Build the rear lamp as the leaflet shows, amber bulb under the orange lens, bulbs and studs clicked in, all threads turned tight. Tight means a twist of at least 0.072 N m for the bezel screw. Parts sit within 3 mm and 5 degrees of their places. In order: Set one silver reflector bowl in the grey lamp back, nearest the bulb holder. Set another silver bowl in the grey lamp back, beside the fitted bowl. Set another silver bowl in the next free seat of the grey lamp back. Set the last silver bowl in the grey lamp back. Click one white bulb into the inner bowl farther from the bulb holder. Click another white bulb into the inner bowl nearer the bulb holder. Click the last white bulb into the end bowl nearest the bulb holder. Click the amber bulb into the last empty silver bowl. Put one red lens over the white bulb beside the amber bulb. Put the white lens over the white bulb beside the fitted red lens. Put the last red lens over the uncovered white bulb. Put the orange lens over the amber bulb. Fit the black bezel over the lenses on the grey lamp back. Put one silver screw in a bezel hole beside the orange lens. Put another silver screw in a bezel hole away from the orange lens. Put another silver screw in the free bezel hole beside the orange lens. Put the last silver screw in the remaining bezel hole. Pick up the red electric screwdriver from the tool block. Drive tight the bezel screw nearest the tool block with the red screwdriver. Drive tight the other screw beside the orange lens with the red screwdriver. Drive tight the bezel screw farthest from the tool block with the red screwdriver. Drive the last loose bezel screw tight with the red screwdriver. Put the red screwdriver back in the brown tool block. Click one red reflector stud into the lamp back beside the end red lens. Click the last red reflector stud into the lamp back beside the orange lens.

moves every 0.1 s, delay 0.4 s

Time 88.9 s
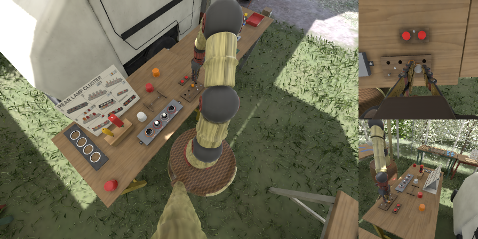C567 R529698420500600500564500577023e529557346

R466499455
R466498455
R465499455500500501500
R465499455
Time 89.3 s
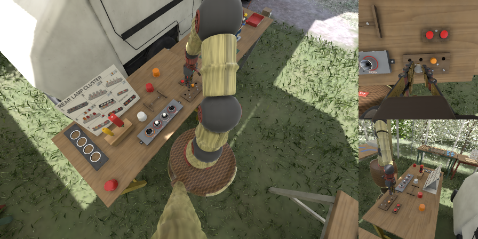C567 R515694403501600500564499577023e523548334

R466500456
R467501457
R470504461
R474506467
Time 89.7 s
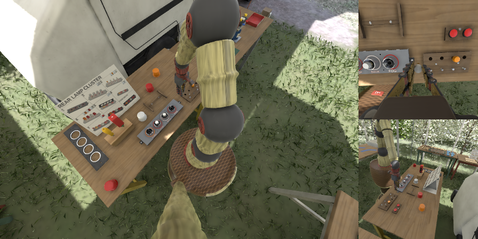C567 R501694385500600501564499577023e517543323

R483508478
R492510489
R498509496
R500506499
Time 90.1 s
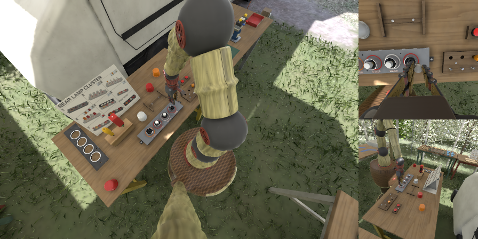C567 R488696369501600501564499577023e512540314

hold
hold
hold
hold
